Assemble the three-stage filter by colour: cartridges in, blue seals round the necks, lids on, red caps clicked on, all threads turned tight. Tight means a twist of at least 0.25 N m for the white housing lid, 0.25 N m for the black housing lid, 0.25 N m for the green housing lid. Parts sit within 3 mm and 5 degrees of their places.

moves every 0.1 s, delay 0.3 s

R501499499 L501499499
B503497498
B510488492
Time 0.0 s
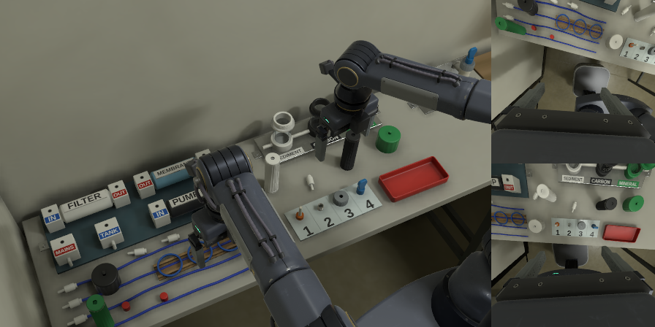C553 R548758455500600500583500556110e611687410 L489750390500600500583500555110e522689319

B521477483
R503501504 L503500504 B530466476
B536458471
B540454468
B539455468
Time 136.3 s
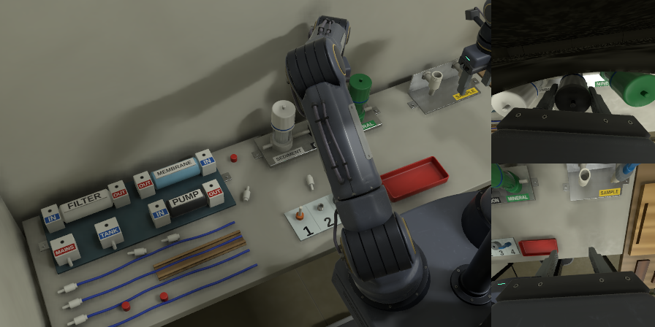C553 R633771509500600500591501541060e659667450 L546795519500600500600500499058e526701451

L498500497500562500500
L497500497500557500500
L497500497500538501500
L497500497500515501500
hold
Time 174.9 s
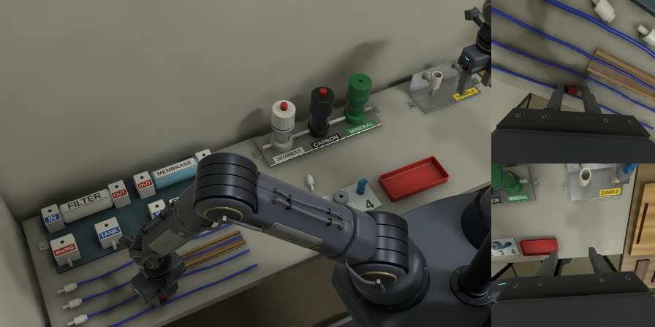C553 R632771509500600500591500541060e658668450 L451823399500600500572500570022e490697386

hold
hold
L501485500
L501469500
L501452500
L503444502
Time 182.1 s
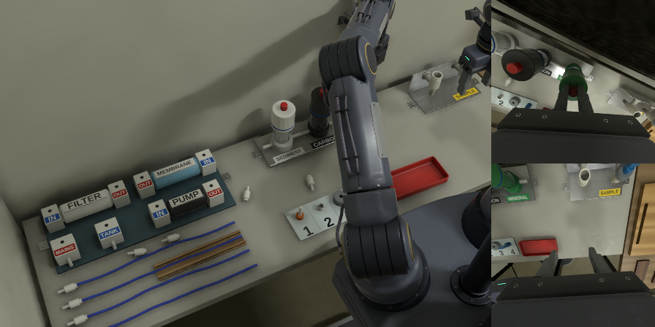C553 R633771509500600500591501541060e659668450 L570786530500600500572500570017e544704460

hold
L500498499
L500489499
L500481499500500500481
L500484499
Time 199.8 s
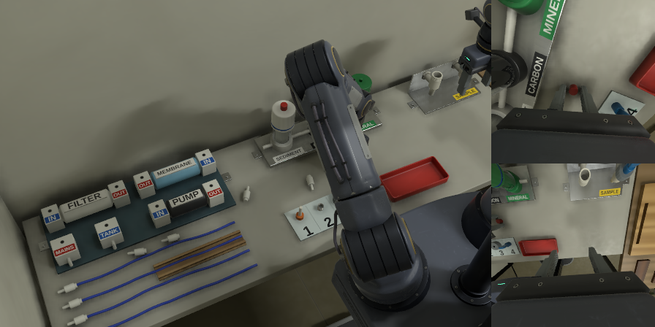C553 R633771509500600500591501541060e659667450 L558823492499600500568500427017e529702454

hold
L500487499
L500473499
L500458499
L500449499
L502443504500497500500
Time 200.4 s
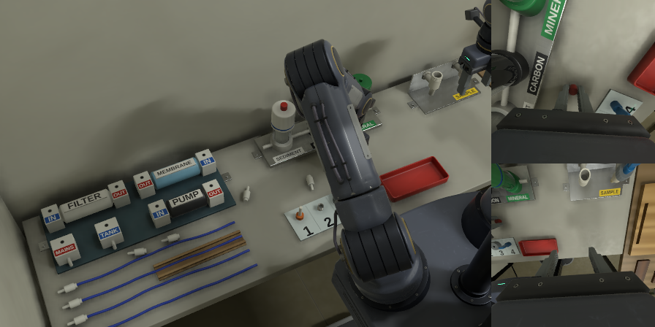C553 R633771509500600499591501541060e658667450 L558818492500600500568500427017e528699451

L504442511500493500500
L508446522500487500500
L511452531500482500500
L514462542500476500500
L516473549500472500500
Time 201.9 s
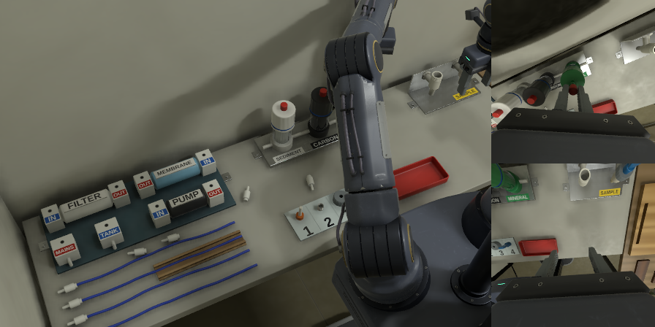C553 R633771509500600500591501541060e659667450 L571778530500600500600500493017e547700458

hold
L499504499
L498508500
L498510500
L499508500
L500507499
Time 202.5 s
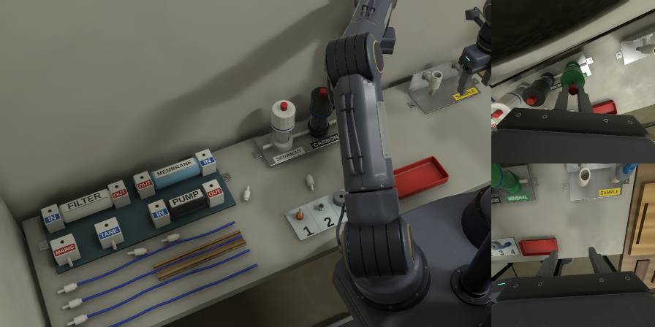C553 R633771509500600500591501541060e659667450 L571780530500600500600500493017e547701458

L500507498
L500509498e496506503
L500512499
L500511499
L500515499
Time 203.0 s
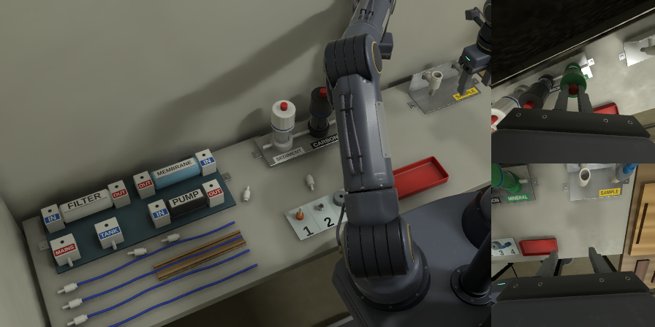C553 R633771509500600500591501541060e659667450 L571784530500600500600500493017e546703459

L499518499
L499520498
hold
hold
L499507498
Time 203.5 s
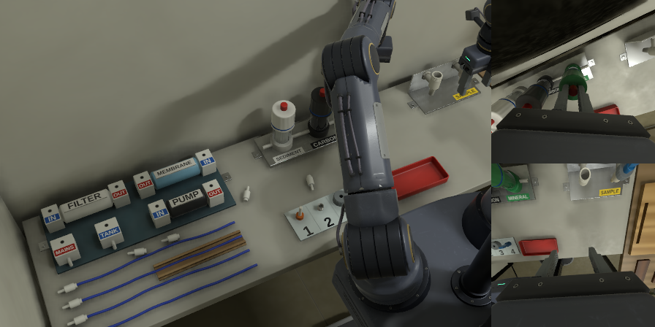C553 R633771508500600500591501541060e658667450 L571786530500600501600500493018e546704460

L500500498500500500517
L500498498
hold
hold
hold
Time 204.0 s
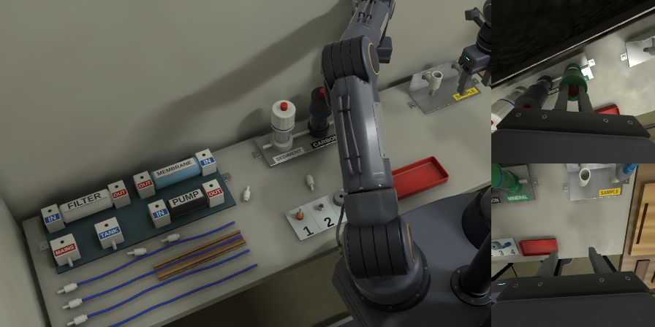C553 R633771509500600499591501541060e658668450 L571787530500600500600500493017e546704460

L499498499
L499497499
L499490499
L500482498
L498472496500499500500
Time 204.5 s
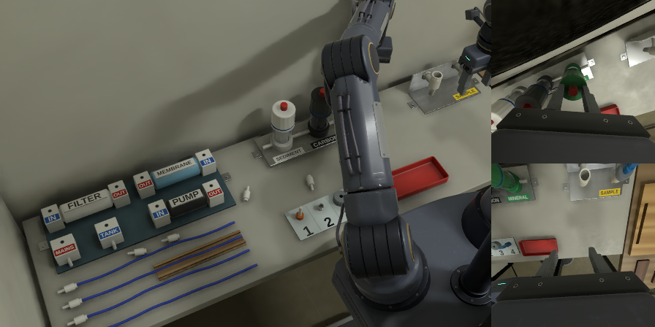C553 R633771509500600500591501541060e659668450 L571786530500600500600500493034e546704459

L494468490500497500540
L482468475500493500540
L470474458500489500540
L462479448500486500540
L461483445500485500540
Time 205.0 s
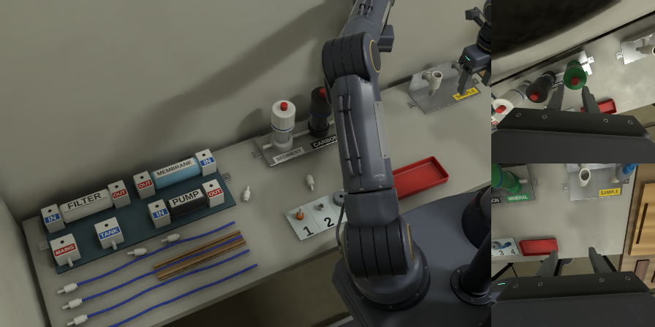C553 R633771509500600499591501541060e659668450 L568773526500600500600500498038e543696453

L460484444499485500540
L460484444499485500529
L461484445499484500500
L464486449500486500500
L470488457500488500500
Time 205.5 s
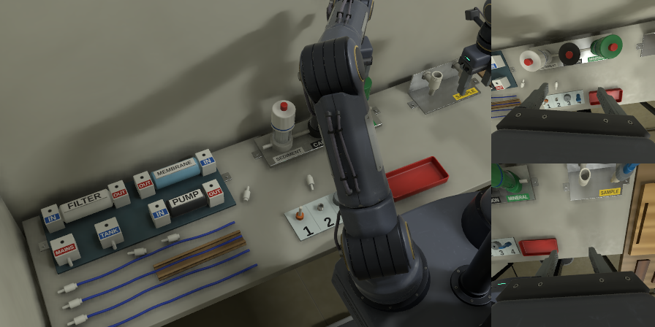C553 R633771509500600499591501541060e659668450 L548764499500600500597500523110e531678427

L478491469499492500500
L487494481499495500500
L494497491
L498499496500499500500
hold
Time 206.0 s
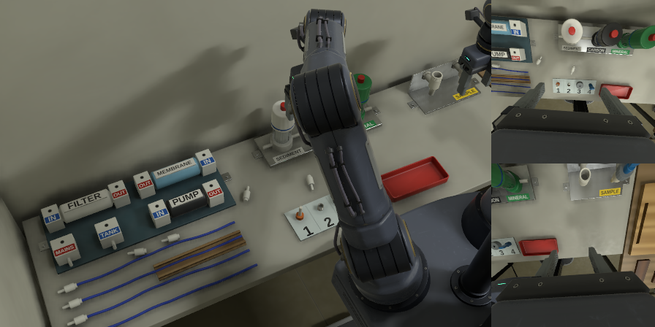C553 R633771509500600500591501541060e658668450 L534759480500600500591500541110e527672407

hold
hold
hold
hold
hold
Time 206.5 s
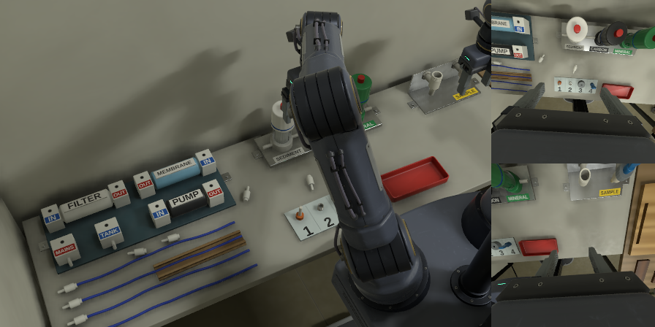C553 R633771509500600500591500541060e658668450 L533759480500600500591500542110e527672406

L501499499
hold
hold
hold
hold
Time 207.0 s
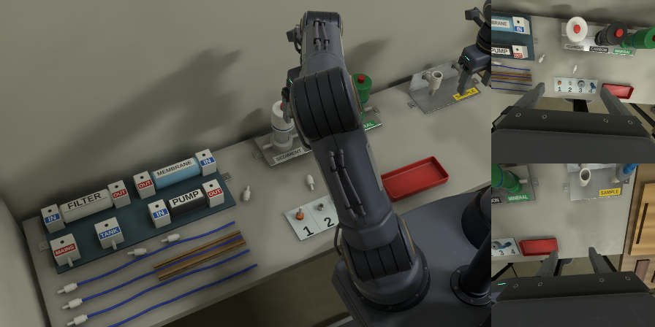C553 R633771509500600500591501541060e658668450 L534758480500600500591500541110e527672406

done
